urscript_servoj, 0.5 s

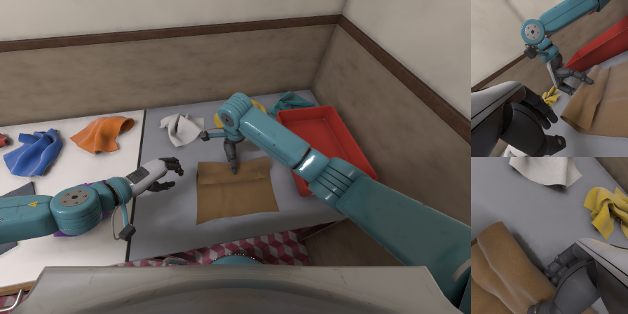R joints 53 -1 -54 74 33 -99 44, 452 9 25, -54 -9 -84, 83 13 -55, 35, tips 15 11 124, 21 61 126, 4 60 126. L joints 56 75 -97 136 -28 -31 91, 375 175 83, 32 -28 -91, -74 52 -42, 22, tips 15 -28 125, 21 -65 125, 4 -65 126. Torso joints 294. Base. Head 0 57. Camera 143 0 555, 54 0 -84, 0 -100 0
servoj([0.9241, -0.0134, -0.9511, 1.2855, 0.5719, -1.7338, 0.7596]) # right
rq_move(162) # right
set_thumb([0.015, 0.011, 0.124]) # right
set_index([0.021, 0.061, 0.126]) # right
set_middle([0.004, 0.060, 0.126]) # right
servoj([0.9758, 1.3130, -1.6959, 2.3794, -0.4814, -0.5415, 1.5812]) # left
rq_move(196) # left
set_thumb([0.015, -0.028, 0.125]) # left
set_index([0.021, -0.065, 0.125]) # left
set_middle([0.004, -0.065, 0.126]) # left
set_torso([0.294])
set_base([0.000, 0.000, 0.0000])
set_head([-0.0005, 0.9997])

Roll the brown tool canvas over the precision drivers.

servoj([1.1049, -0.1117, -1.0341, 0.8794, 0.8398, -1.7120, 0.6615]) # right
rq_move(201) # right
set_thumb([0.016, 0.032, 0.122]) # right
set_index([0.020, 0.049, 0.122]) # right
set_middle([0.004, 0.054, 0.123]) # right
servoj([0.9767, 1.3139, -1.6958, 2.3805, -0.4799, -0.5410, 1.5804]) # left
set_middle([0.004, -0.066, 0.126]) # left
